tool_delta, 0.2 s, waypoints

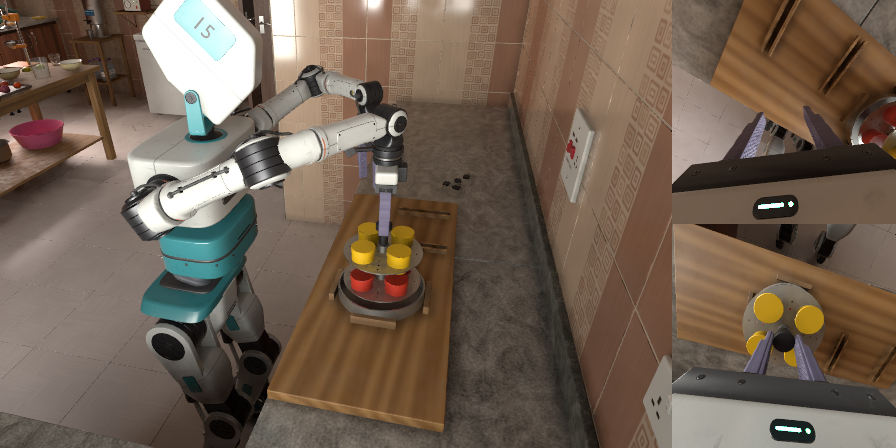R 107 599 990, 0 100 1, 10 -1 99, 38. L 94 637 1324, 3 100 1, 45 0 -89, 71. Base. Camera 832, -1 51 86, 100 1 0

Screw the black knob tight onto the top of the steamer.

R499500500501499554490 L500500500500500500500 B500500500
